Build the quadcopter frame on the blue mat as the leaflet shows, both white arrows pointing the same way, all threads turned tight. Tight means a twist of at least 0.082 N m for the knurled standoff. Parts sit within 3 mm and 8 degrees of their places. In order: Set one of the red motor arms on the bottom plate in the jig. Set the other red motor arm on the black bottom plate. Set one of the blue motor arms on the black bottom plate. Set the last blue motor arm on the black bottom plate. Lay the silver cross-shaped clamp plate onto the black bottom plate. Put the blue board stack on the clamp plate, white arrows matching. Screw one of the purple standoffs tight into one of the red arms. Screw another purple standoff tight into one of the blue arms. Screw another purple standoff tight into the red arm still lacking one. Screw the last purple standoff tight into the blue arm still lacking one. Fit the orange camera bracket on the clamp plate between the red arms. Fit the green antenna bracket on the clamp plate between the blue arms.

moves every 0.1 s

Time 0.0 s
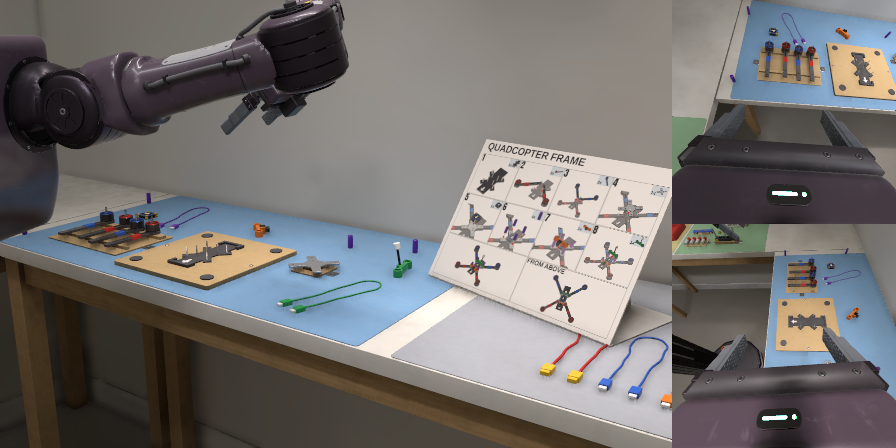C515 R463543579433563540550498587110e496506472 L318572615547565559581495441110e247554517

R499499499 L499499499
R499497499 L499497499
R500492498e500491501 L500492499e500491501
R500484498e500484500 L500485499e500483500
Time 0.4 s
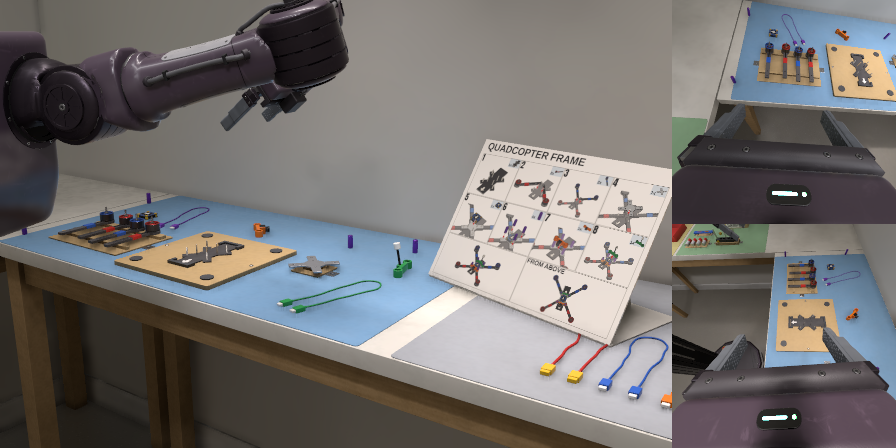C515 R463542579433563540550498587110e496505472 L318571615547566559581494441110e247553518

R500478498e500478501 L500478499e499478501
R499474498e499475501 L499474498e499477503
R499474499e499475501 L499474499e499477503
R499477499e499477501 L499476499e499477503
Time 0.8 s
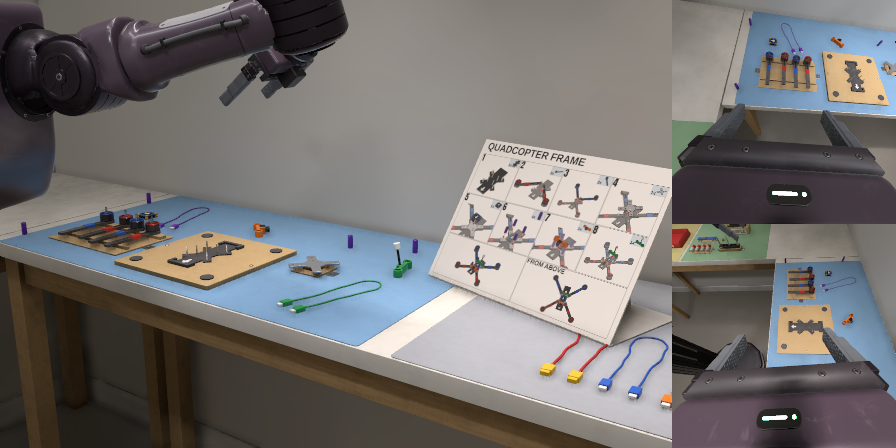C515 R463531579433563540550498587110e496495472 L318560615547566559581495441110e247543518

R500481499e500479501 L500480499e499479501
R500480498e500479501 L500480499e500480501
R500479498e500478500 L500479499e500479501
R499479498e500478501 L500479499e500478501
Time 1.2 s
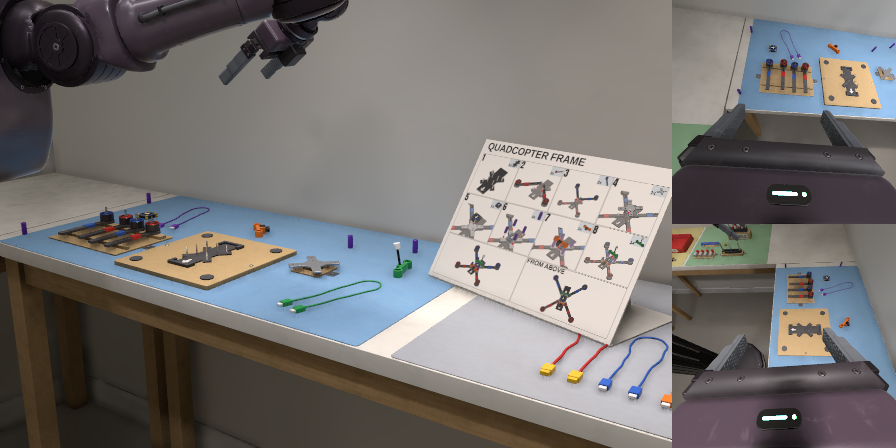C515 R463521579433563540550498587110e496486472 L318550615547566559581495441110e247534518

R499478499e500478501 L499479498e499477500
R499480499e500479501 L499480499e499479500
R499487498e501482501 L500487499e500482498
L500494499
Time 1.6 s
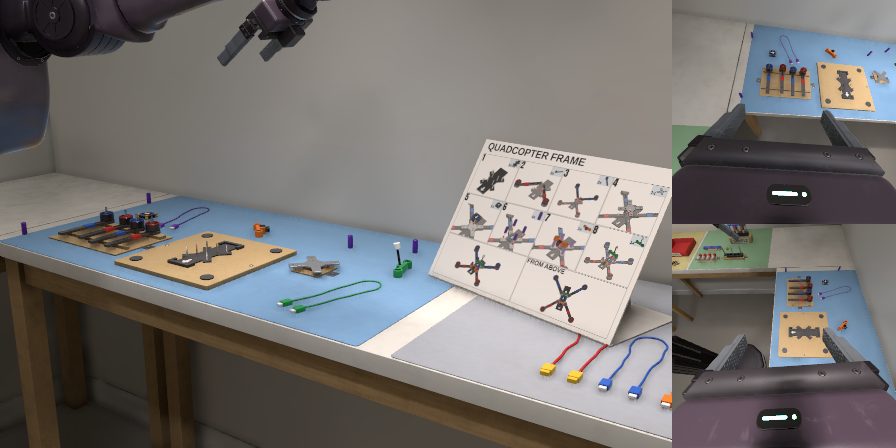C515 R463514579433563540550498587110e496477472 L318543615547566559581495441110e247526518

R500499498
R500499499
hold
hold
hold
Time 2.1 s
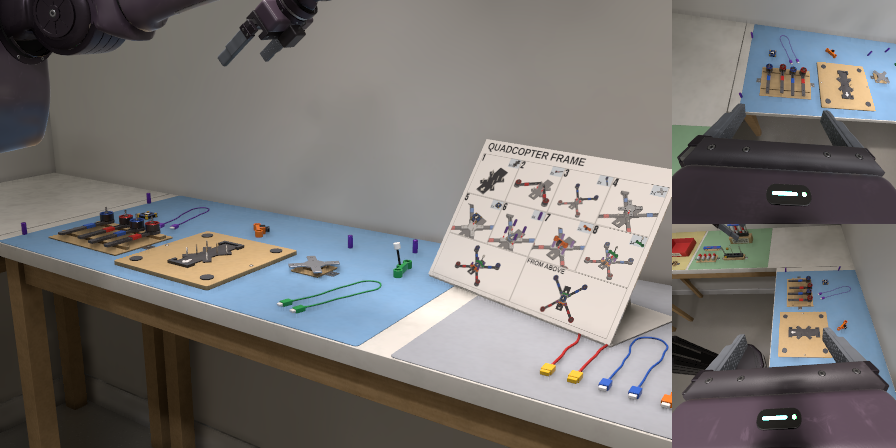C515 R463514579433563540550498587110e496477472 L318543615547566559581494441110e247525517

B504499499
L499499499 B511498496
B520497493
B528497490
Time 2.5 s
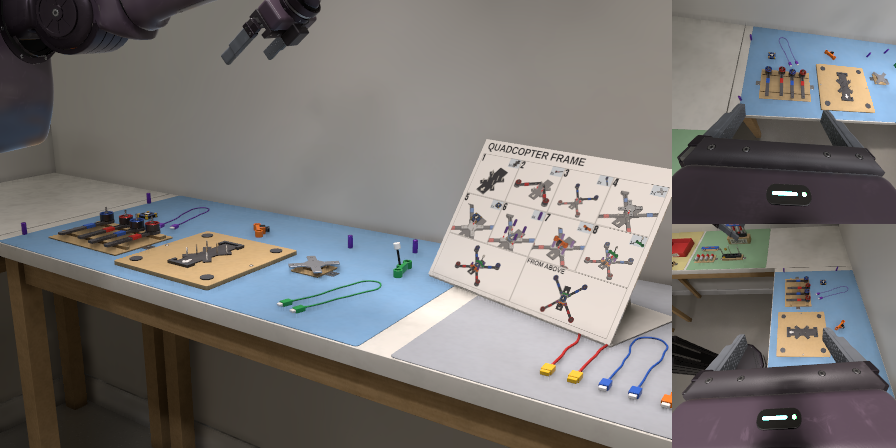C515 R465513581434563541551497586110e497476475 L320543619548565559580495440110e249525523

B535496488
B540494485
B545493484
B548493482
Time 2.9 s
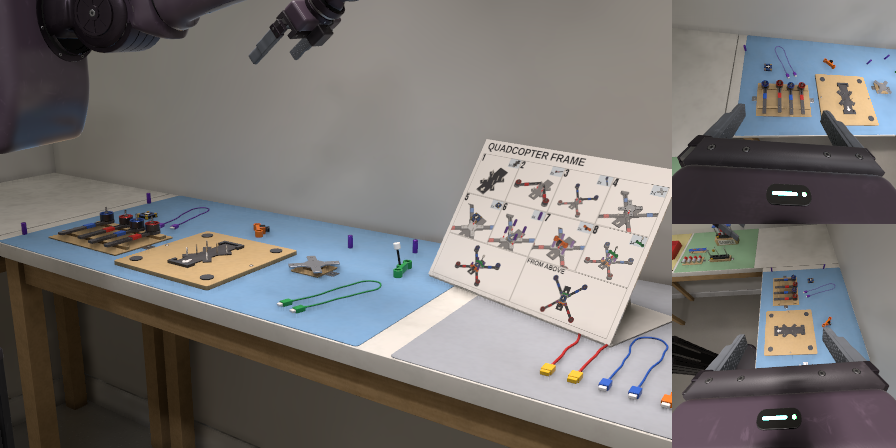C515 R477514594435563544554498584110e504476486 L334543638551566556577494437110e258525544

B551492481
B553492481
B553492482
B551493481
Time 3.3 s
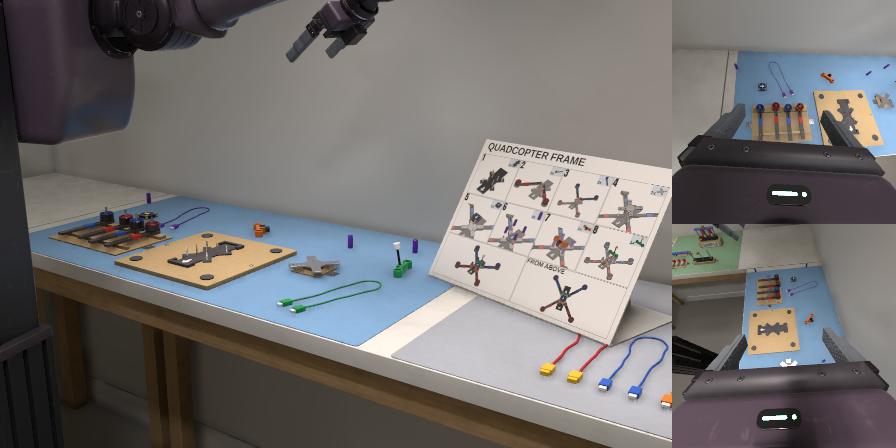C515 R493514609438563547559498581110e514477499 L353543660554566553574495432110e271525571

B549493482
B545494484
B540494486
B534495487
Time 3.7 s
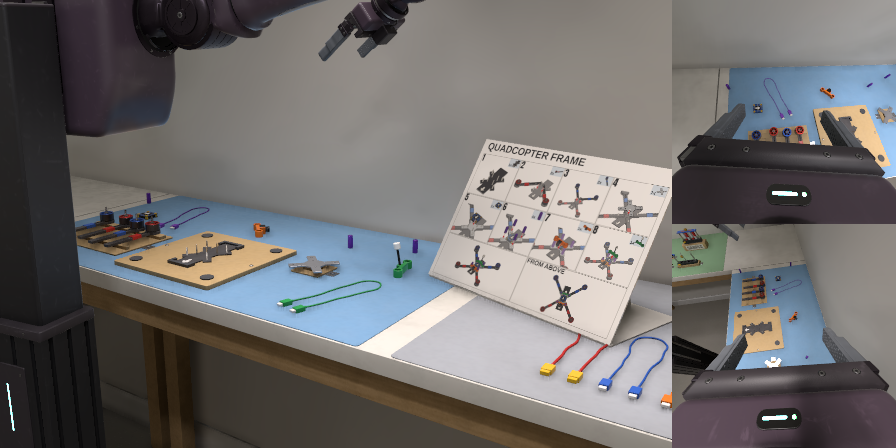C515 R507514621440563550563498578110e522477509 L370543680556566550570494429110e284525594

B528496489
B521497492
B513498496
hold
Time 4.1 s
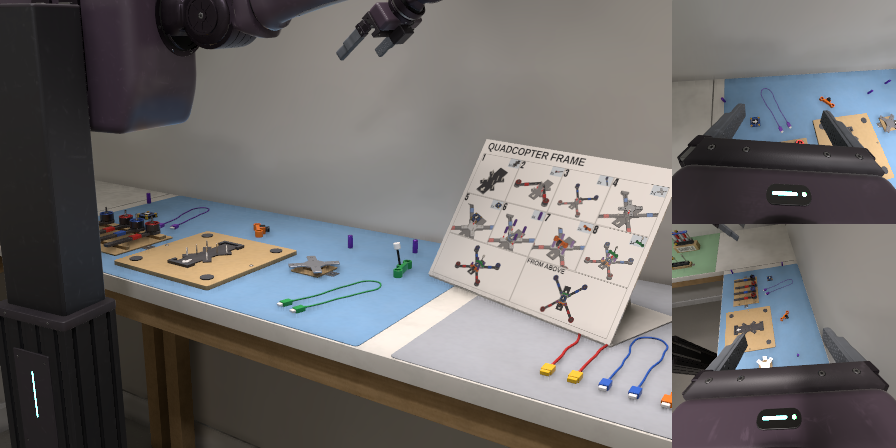C515 R515514626442563552565498576110e527477514 L379543689557566549568495427110e291525605

hold
R497498496
hold
hold
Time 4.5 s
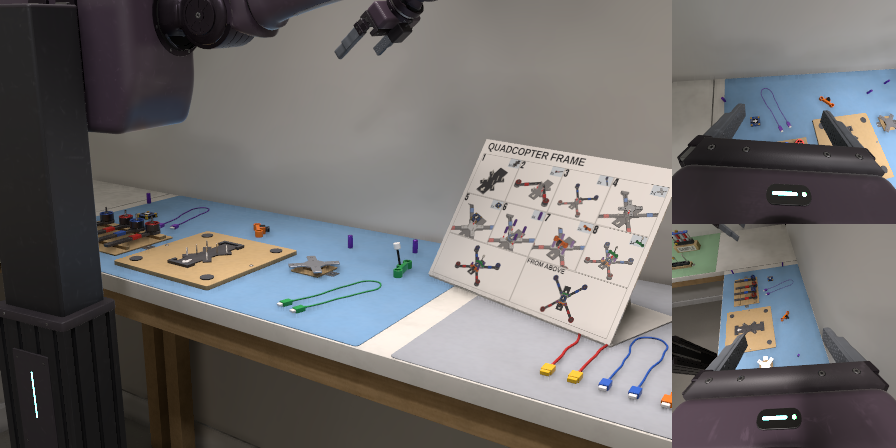C515 R514513625442563552565497576110e527477514 L378543687558565549568495427110e291525605

hold
R500500500
L500500498
L502500496499500499500
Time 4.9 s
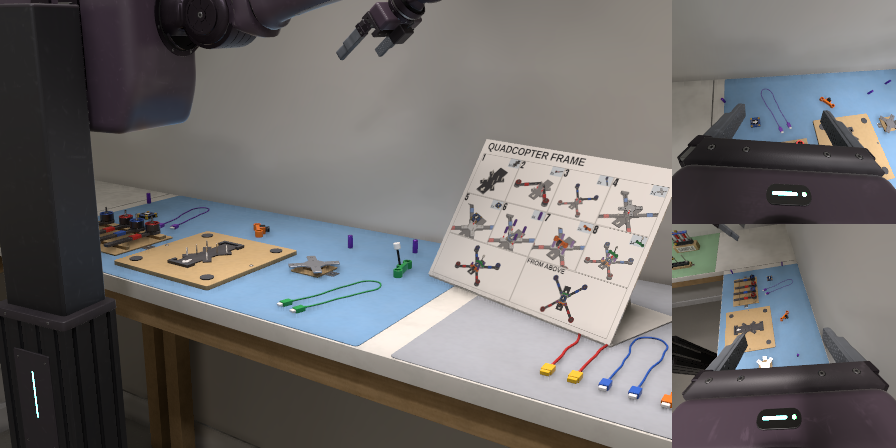C515 R515514626442563552565498576110e527477515 L379543688557566549568495427110e291525606

L504501495498501499500e501503504
L507503495498501498500e503503505
L510504496497501498500e503503507
L513505495497502498500e504503509
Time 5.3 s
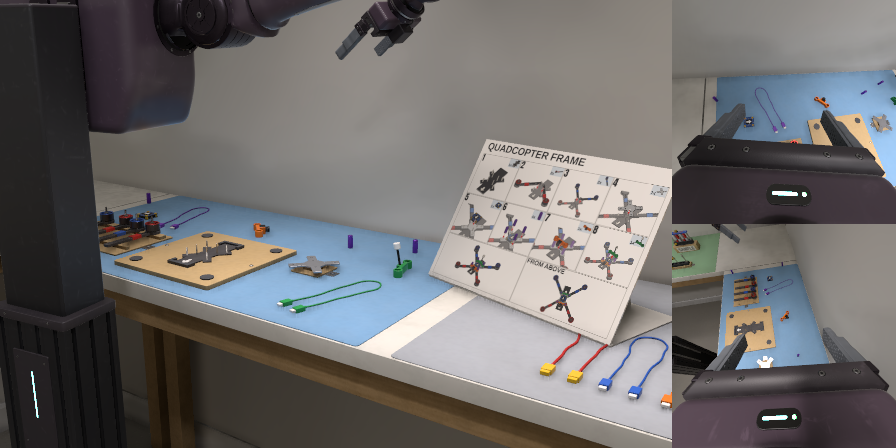C515 R514514626442563552565498576110e527477515 L382544687560566546567491427110e292526607

L514505493496502498500e504504510
L516506491495502498500e505504512
L518506489495502497500e507504512
L520507488495503497500e507504512
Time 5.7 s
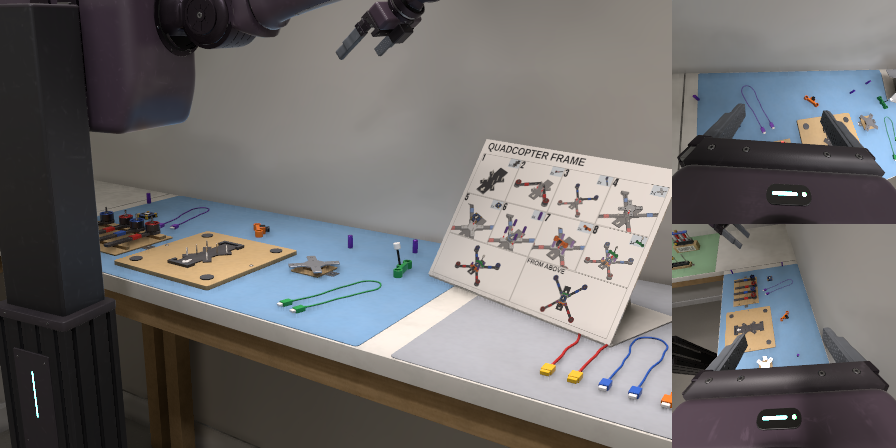C515 R515514626442563552565498576110e527477515 L389547684563566540565484425110e294529612

L521507487494504498500e507504515
L522507487494504498500e507502516
L522508485493504498500e508502516
L522509483493504499500e509502517
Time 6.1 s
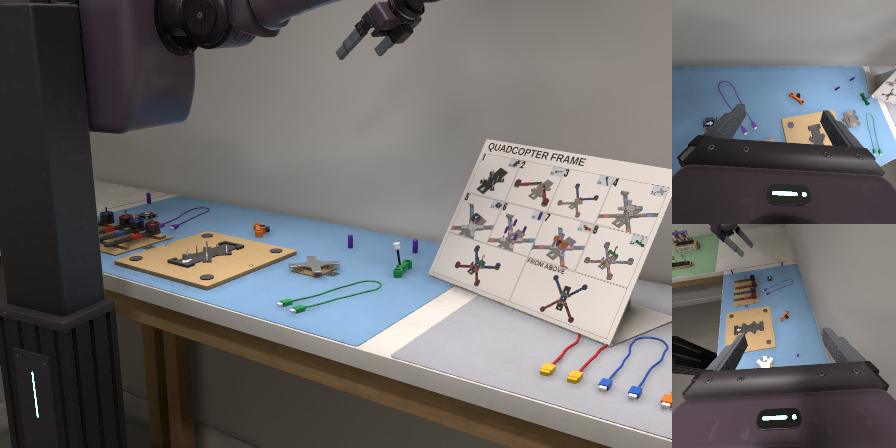C515 R515514626442563552565498576110e527477515 L399551679567567531560475424110e297530618

L522509482493504500500e510501519
L522509481493504501500e511501520
L520510480493504501500e511499519
L518511479493505502500e510497519
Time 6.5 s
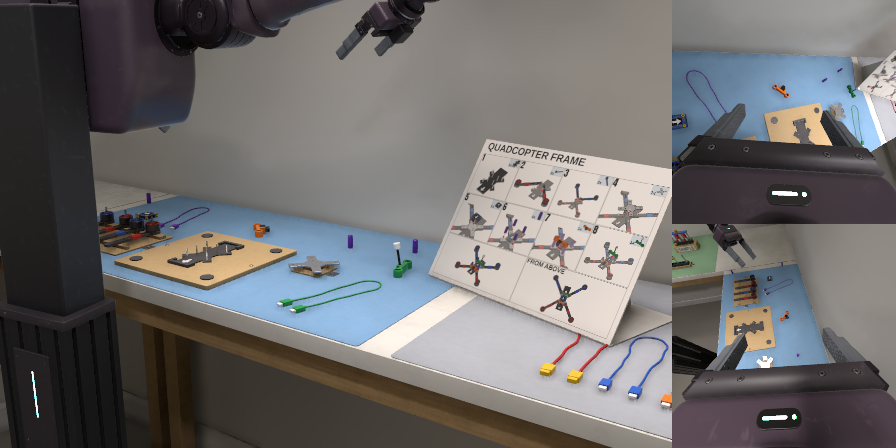C515 R515514626442563552565498576110e527477515 L411555671569571517555465424110e302530626

L516512479494505503500e511496519
L513513480494504504500e512495519
L510514480494503506500e510494519
L507515481495503507500e511492519
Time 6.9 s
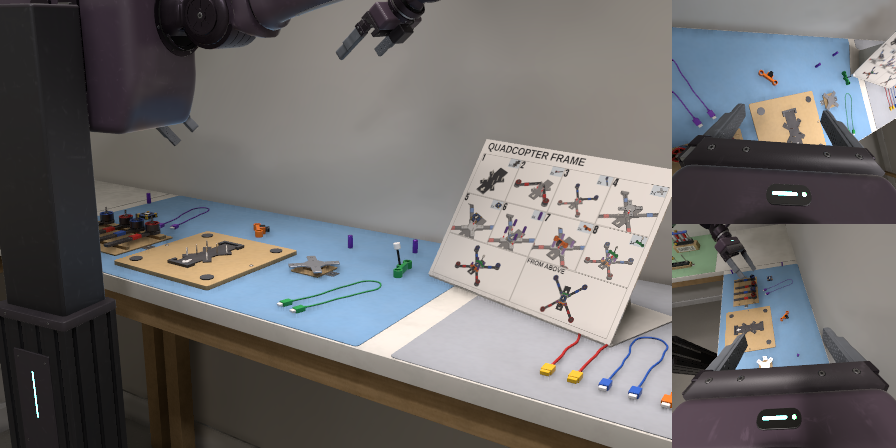C515 R515514626442563552565498576110e527477515 L418562662565576506552462424110e306528635

L505515482495503507500e511490519
L501516483495503507500e510490517
L497517485496502508500e508489515
L493518487496501509500e508488514
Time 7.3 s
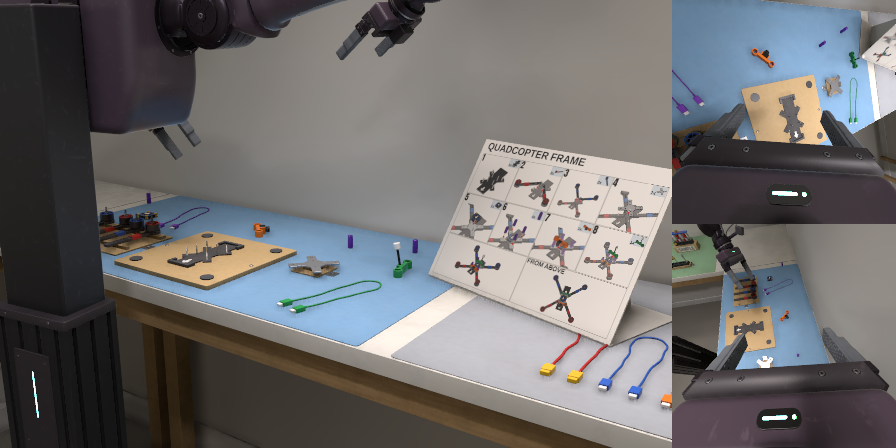C515 R515514626442563552565498576110e527477514 L419569655556583498554462424110e309523642

L490518489497500510500e509487514
L487517491498499510500e508486513
L485517494498498511500e506487512
L482517496499498511500e507486511
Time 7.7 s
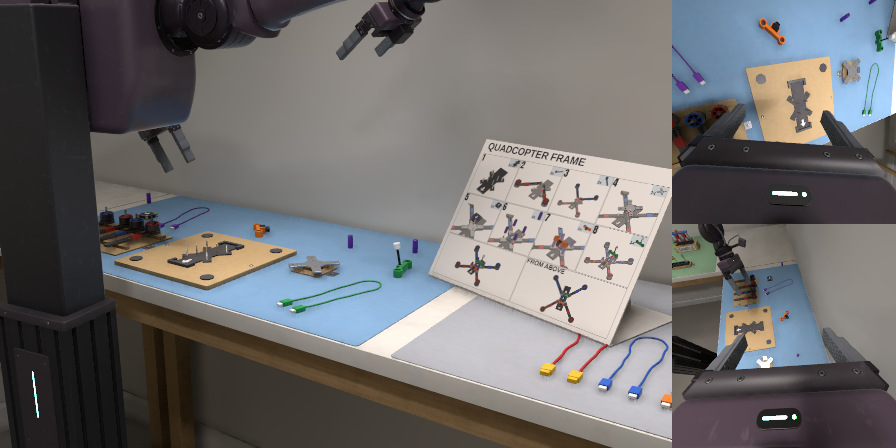C515 R515514626442563552565498576110e527477514 L415577651542591495560468427110e312517647

L480516498499498510500e506484509
L479514500499497510500e504485508
L478513501500496510500e504486507
L476512502501496510500e503486506
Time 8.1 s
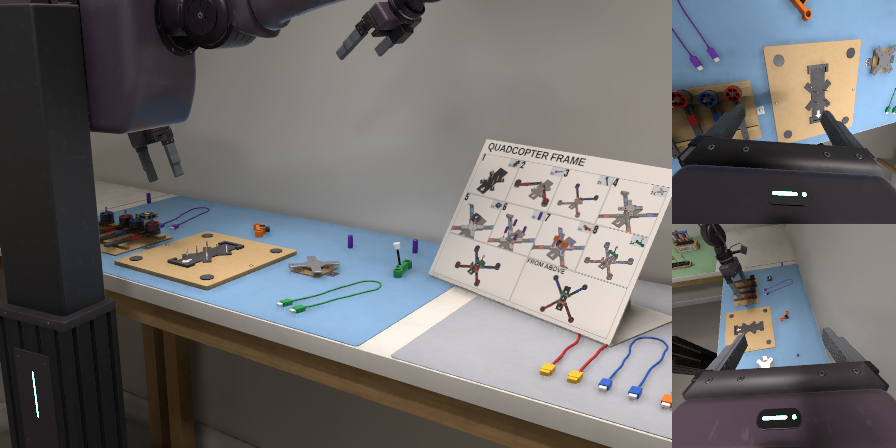C515 R515514626442563552565498576110e527477514 L406584651528596495568477430110e313510650

L476511503500496509500e503485505
L477509504500496509500e501489504
L477508505501496508500e502489503
L478507504501496507500e502490502
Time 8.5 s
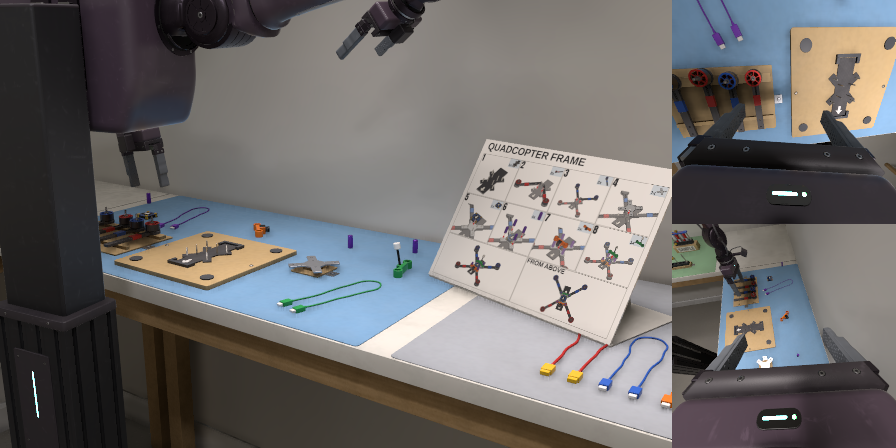C515 R515514626442563552565498576110e527477514 L397588653516599497574485434110e313504652

L479505504501495507500e501491502
L480505504501495506500e502489502
L483504504501496505500e502490502
L485503503501497505500e501494502
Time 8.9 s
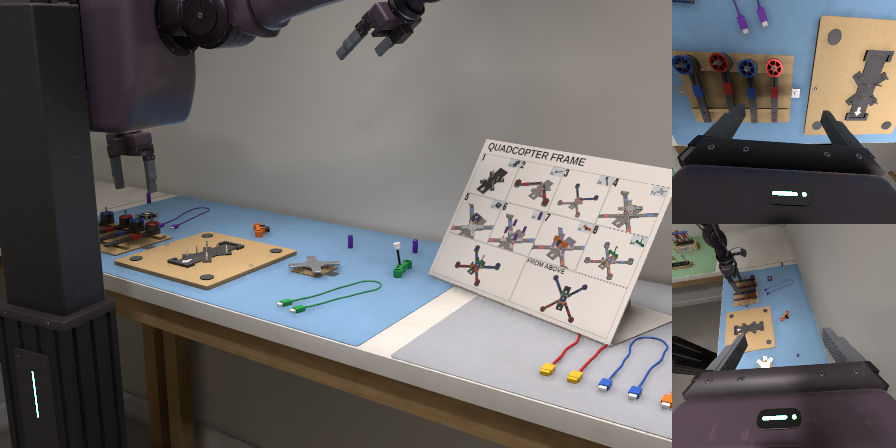C515 R515514626442563552565498576110e527477514 L388591655506600499580494440110e313500652

L486502502501498504500e502495501
L489502502501498503500e501496501
L492501502500498502500e501497501
L494500501500498502500e501497502
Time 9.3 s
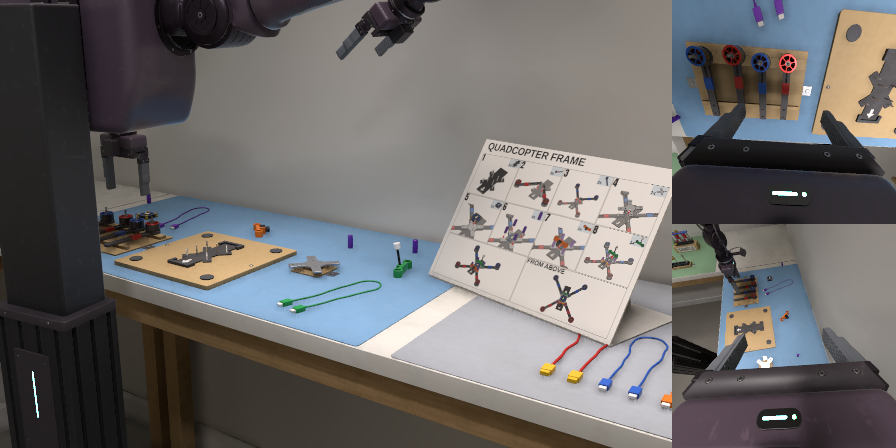C515 R515514626442563552565498576110e527477514 L383592656501600500582499442110e313498652

L496500500
hold
hold
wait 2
L499499499
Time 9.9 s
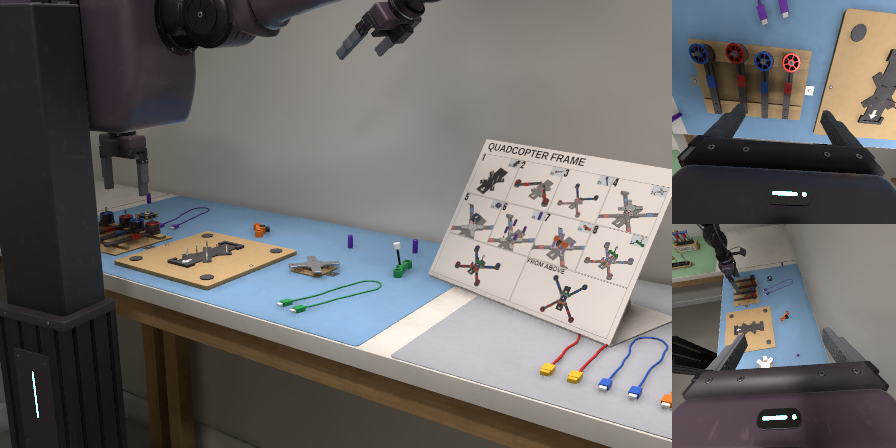C515 R515514626442563552565498576110e527477514 L382592656500600500582500443110e313498652

L498499498
L498499498
hold
hold
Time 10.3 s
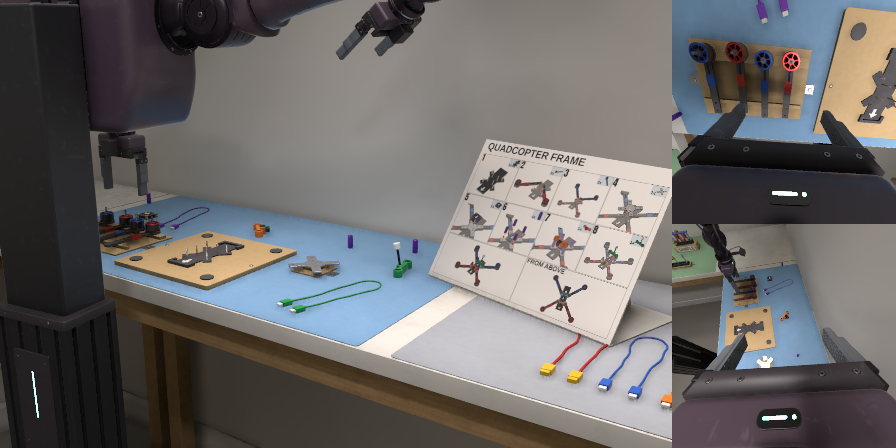C515 R515514626442563552565498576110e527477514 L382592656500600500582500443110e313498652

L499507499500500500460
L499515499500500500460
L499524500501500499460
L498529500
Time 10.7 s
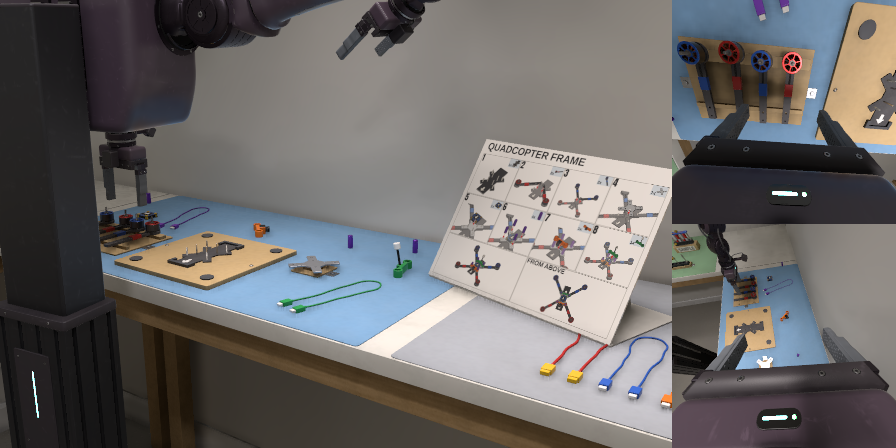C515 R515514626442563552565498576110e527477514 L382600656500600500582500443092e314500653

L498524499500501500460
L499516500500501500460
L500508500500500500463
hold
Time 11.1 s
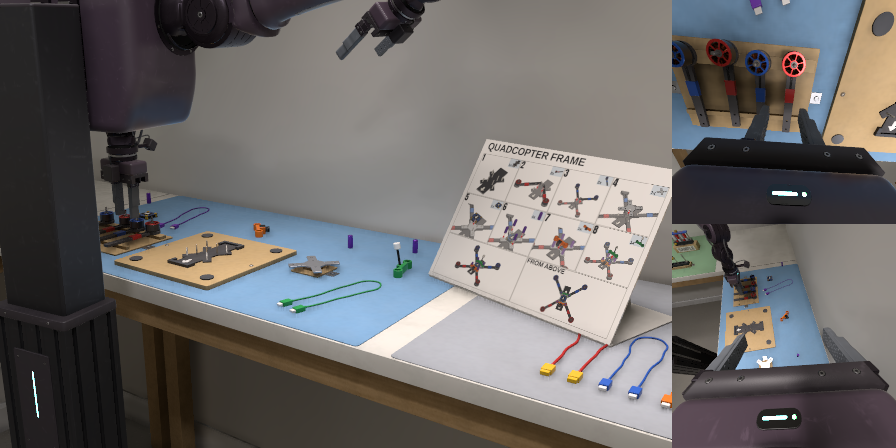C515 R515514626442563552565498576110e527477514 L382606656500600500582500443035e316503654

L499499499
hold
hold
hold
L501508499
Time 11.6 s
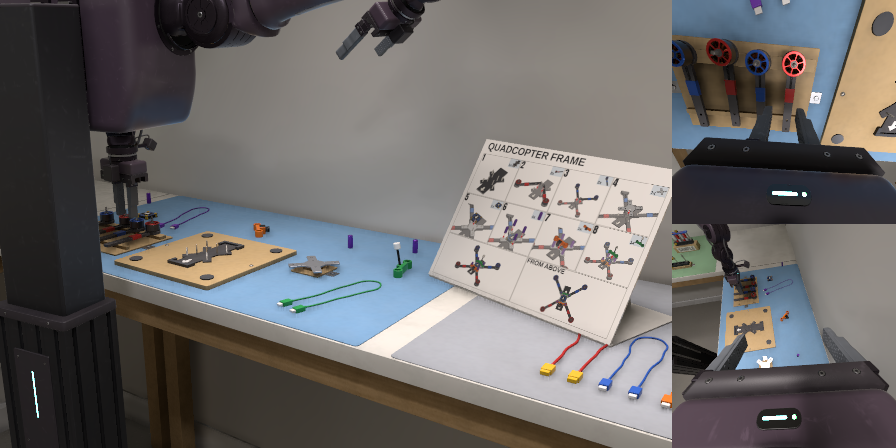C515 R515514626442563552565498576110e527477514 L382606656500600500582500443033e316503654

L503518498
L504524497501499499500
L504526497
L502522498e511508505
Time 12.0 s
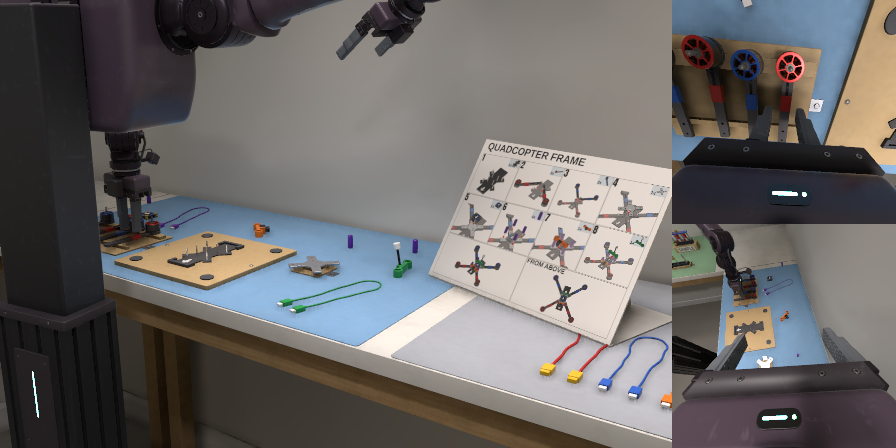C515 R515514626442563552565498576110e527477514 L384616655500600501582500443033e319507655

L500515499
L499507500
hold
hold
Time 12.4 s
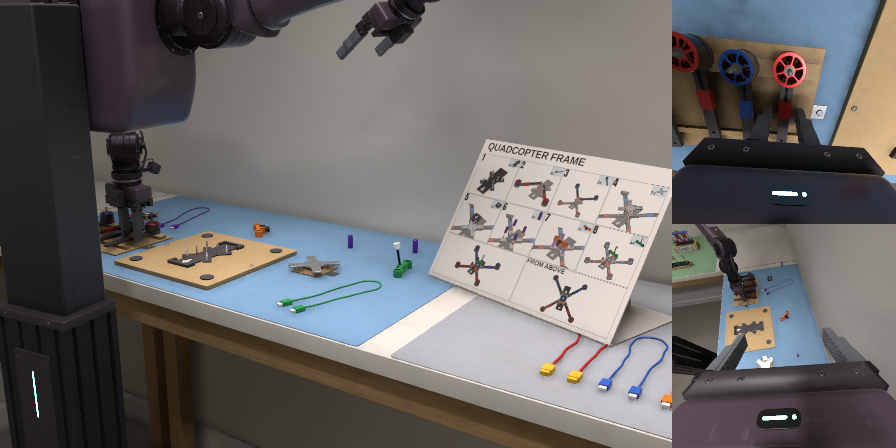C515 R515514626442563552565498576110e527477514 L384620655500600501582500443033e321508656

L499499500500500500467
hold
hold
L500500499
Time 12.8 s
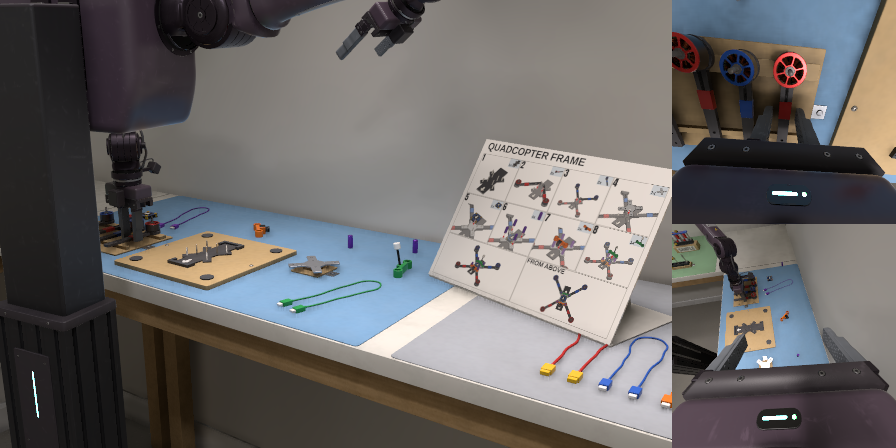C515 R515514626442563552565498576110e527477514 L384620655500600500582500443025e321508656

hold
hold
hold
hold
L499490499
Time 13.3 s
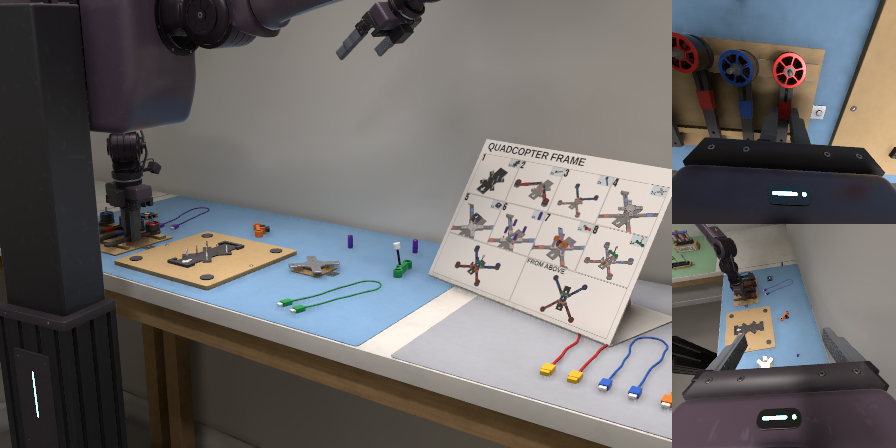C515 R515514626442563552565498576110e527477514 L384620655500600500582500443016e321508656

L499480499
L500474497500496500500
L502474494500491500500
L506477491500483500500
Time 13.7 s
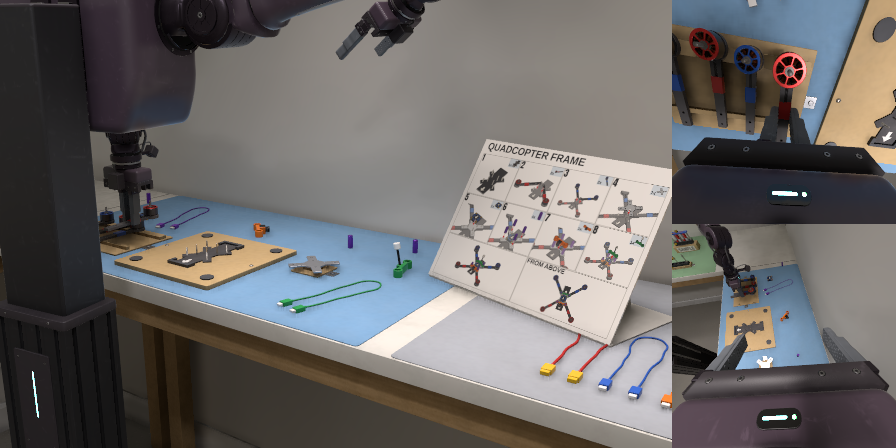C515 R514514626442563552565498576110e527477514 L385609653501600501588500452016e318505655

L510483487500474500500
L513489482500465500500e513503507
L516494479500459500500e518506509
L517498478500456500500e520508510
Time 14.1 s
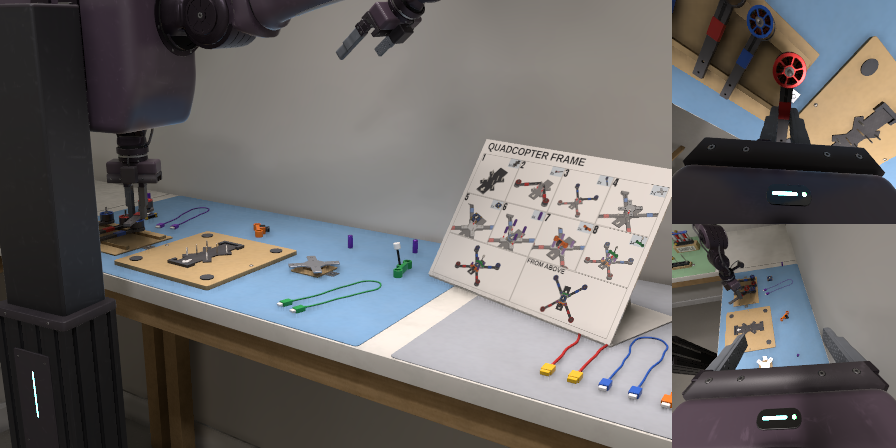C515 R515514626442563552565498576110e527477514 L392605646500600500600500505016e323506658

L517500477500454500500e523511509
L516500476500454500500e524511508
L517499476500454499500e525510507
L517499477500454499500e529505508
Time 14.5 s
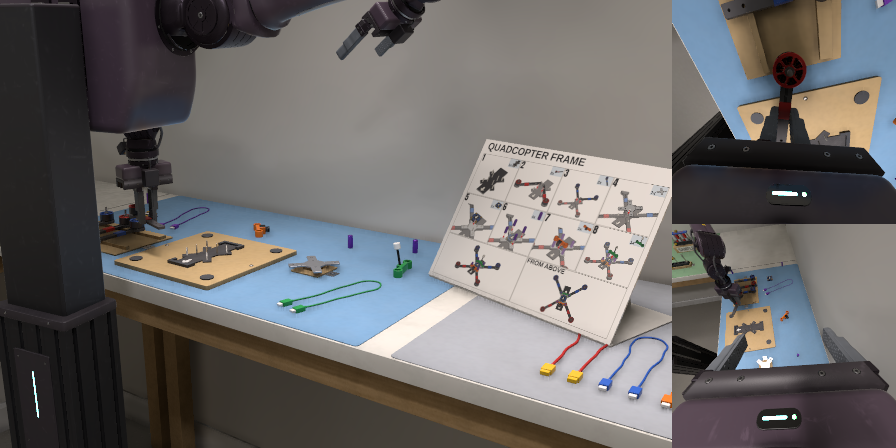C515 R515514626442563552565498576110e527477514 L400605636501600500573499568016e333511662

L517500477500453500500e535499510
L517500477500454500500e538496509
L516500478500455500500e537496507
L514503480500460500500e531504503
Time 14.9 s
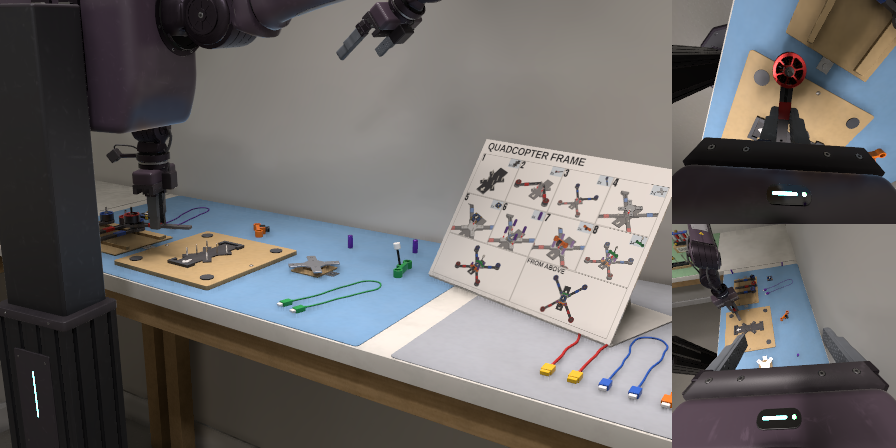C515 R515514626442563552565498576110e527477514 L407605627500600500522499598016e349510666

L511506483500467500500e525506501
L507510489500476499500e520501500
L503513494500485499500
L500510497
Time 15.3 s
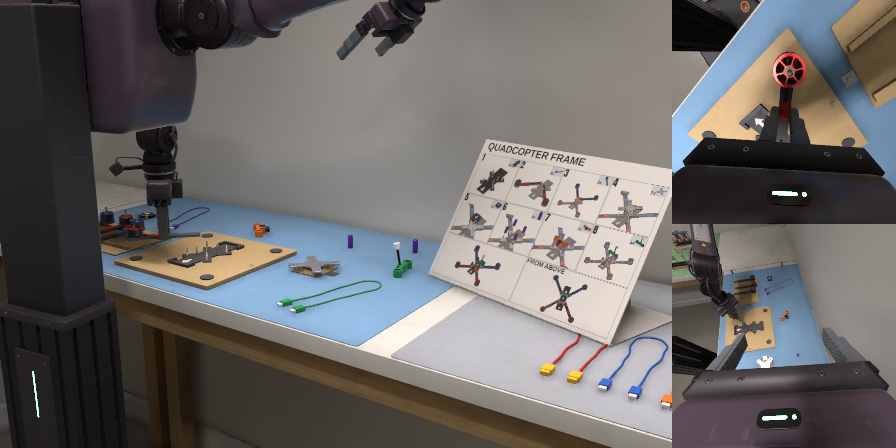C515 R515514626442563552565498576110e527477514 L411610622501600500483500599016e358512666

L499506499
L499504500500500500500
L499503499
hold
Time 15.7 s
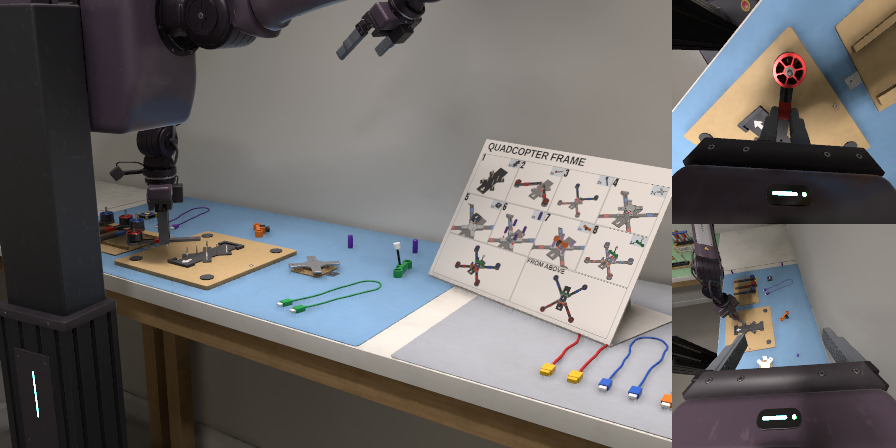C515 R515514626442563552565498576110e527477514 L411612622501600500483500599016e358514665

hold
hold
L498500500500499500500
L498501499500499501500
L498502499500499501500
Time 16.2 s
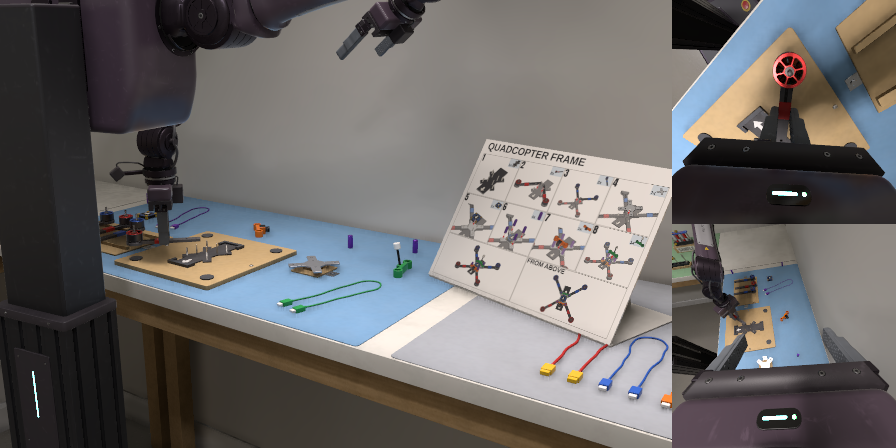C515 R515514626442563552565498576110e527477514 L411612622500600500482500598016e358514665

L498503499
L498505499
L498506500
L499508500
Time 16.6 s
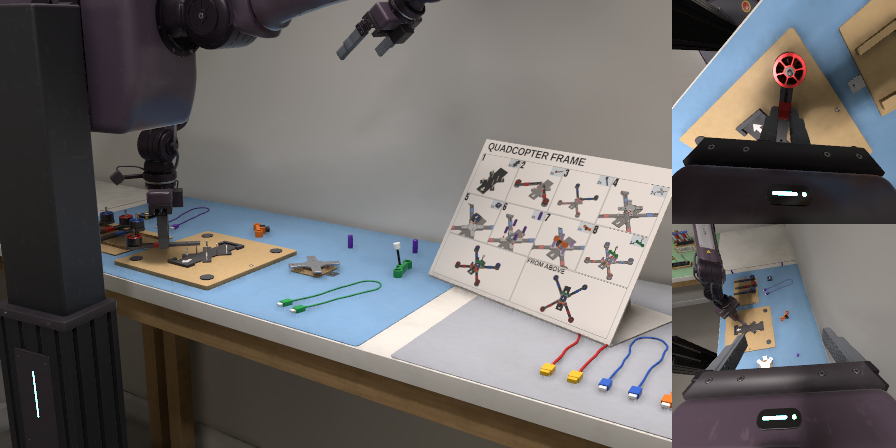C515 R515514626442563552565498576110e527477514 L411614622500600500482500598016e358515665

L499511500
L499512499
L499510499
L498506500501499500500
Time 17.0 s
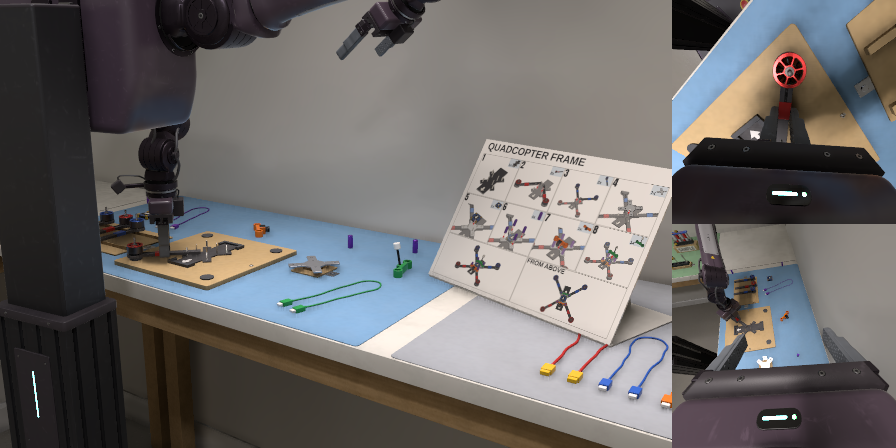C515 R515514626442563552565498576110e527477514 L411619622500600500481500598016e359518664

hold
L498500500500500500500
hold
hold
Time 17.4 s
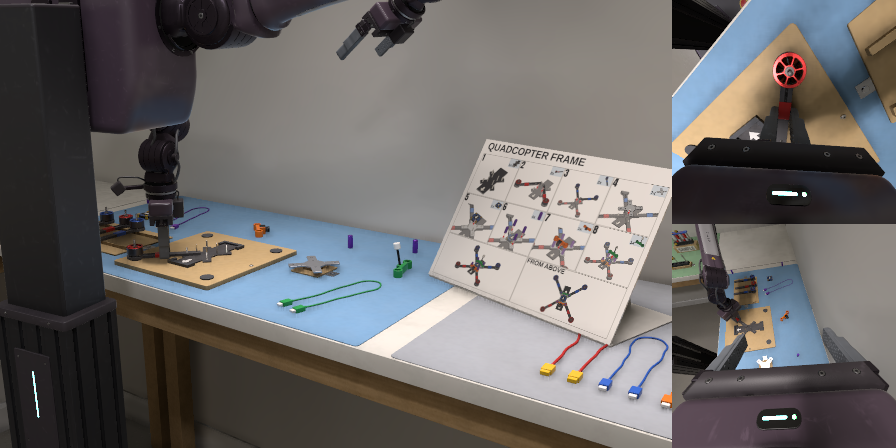C515 R515514626442563552565498576110e527477514 L411620622500600500481500598016e358518664

L499501500500500500512
hold
hold
hold
L499500499
